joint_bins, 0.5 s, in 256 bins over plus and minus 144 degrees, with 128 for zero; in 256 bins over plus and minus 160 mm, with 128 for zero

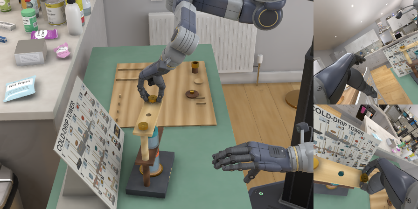R joints 61 100 -95 88 68 -99 111, 492 -432 271, 0 4 -100, 7 -100 -4, 27, tips 15 25 124, 24 67 126, 6 67 125, -10 43 56, -22 42 51. L joints 5 63 -36 38 107 -47 -67, 712 -67 288, 26 -68 -69, -43 56 -71, 96, tips 15 12 123, 21 -106 124, 4 -106 125, -13 -107 122, -28 -104 102. Torso joints 622. Base. Camera 1501 203 1013, -72 -44 -54, -50 86 -3

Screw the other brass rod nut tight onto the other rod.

144 126 131 137 130 157 80 93 128 127 128 127 130 128 128 130 128 128 125 135 128 127 132 128 128 128 128 128 128 128 255 128 128 128 128 128 128 128 128 128 128 128 128 128 128 128 129 128 128 128
